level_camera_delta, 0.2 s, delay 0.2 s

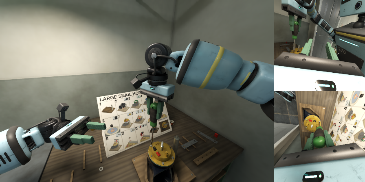R 67 209 323, -1 100 1, -71 -1 70, 32. L -124 222 236, 93 -20 -30, -30 0 -95, 46. Base. Camera 469, 0 34 94, 100 0 0

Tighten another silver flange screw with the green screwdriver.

R500500500500394499468 L500500500 B500500500
